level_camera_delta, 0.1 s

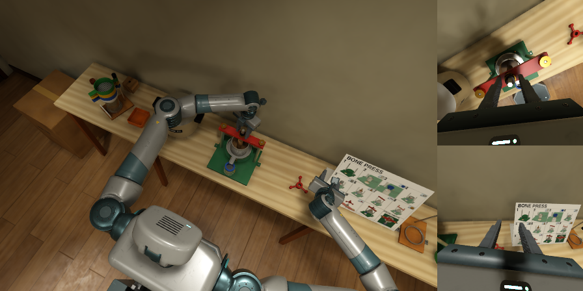R 536 1064 403, 49 57 66, 80 0 -60, 50. L 174 1145 661, 0 100 0, 70 0 -71, 48. Base. Camera 1411, 4 89 45, 100 -5 0

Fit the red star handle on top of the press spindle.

R495533504500502500518 L498467500 B500500500
